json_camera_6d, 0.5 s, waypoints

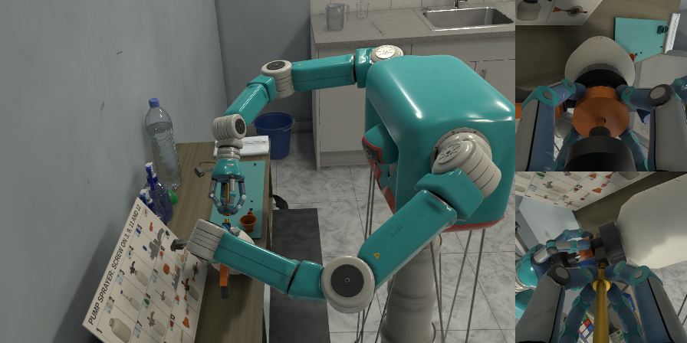R -76 96 1238, -1 98 -22, 94 8 33, 15, tips 0 -13 122, 14 0 122, 0 15 122, -14 0 122. L -81 183 1199, 10 21 97, -71 -67 22, 44, tips 0 28 122, 29 0 122, 0 -29 122, -29 0 122. Base. Camera 981, -8 -84 -53
{"right": {"position": [-0.076, 0.096, 1.238], "rotation": [-0.336, 0.202, 0.920, 0.942, 0.083, 0.326], "gripper": 0.015, "thumb": [0.000, -0.013, 0.122], "index": [0.014, 0.000, 0.122], "middle": [0.000, 0.015, 0.122], "ring": [-0.014, 0.000, 0.122]}, "left": {"position": [-0.081, 0.183, 1.199], "rotation": [-0.700, 0.709, -0.086, -0.708, -0.672, 0.216], "gripper": 0.044, "thumb": [0.000, 0.028, 0.122], "index": [0.029, 0.000, 0.122], "middle": [0.000, -0.029, 0.122], "ring": [-0.029, 0.000, 0.122]}, "base": [0.000, 0.000, 0.000]}

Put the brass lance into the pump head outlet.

{"right": {"position": [-0.077, 0.106, 1.238], "rotation": [-0.404, 0.190, 0.895, 0.915, 0.102, 0.391], "gripper": 0.000, "thumb": [0.000, -0.001, 0.115], "index": [-0.003, -0.001, 0.114], "middle": [-0.002, -0.003, 0.112], "ring": [0.006, -0.001, 0.110]}, "left": {"position": [-0.081, 0.183, 1.198], "rotation": [-0.700, 0.710, -0.082, -0.708, -0.674, 0.212], "gripper": 0.030, "thumb": [0.000, -0.001, 0.105], "index": [-0.013, 0.000, 0.095], "middle": [0.000, 0.012, 0.095], "ring": [0.012, 0.000, 0.095]}, "base": [0.000, 0.000, 0.000]}
